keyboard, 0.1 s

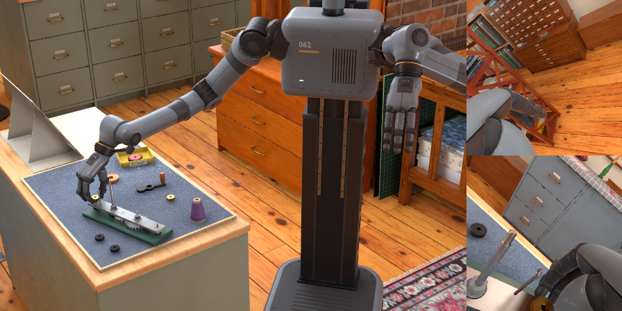R -458 1022 1756, 1 100 0, -76 1 -65, 18, tips 17 30 123, 25 65 124, 6 65 124, -14 42 56. L 352 657 1372, 1 100 0, 28 0 96, 96, tips 17 13 122, 29 -106 123, 6 -107 125, -18 -107 121. Base. Camera 1094, -1 45 89, 100 3 0

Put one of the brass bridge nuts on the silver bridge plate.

R> e11 x15
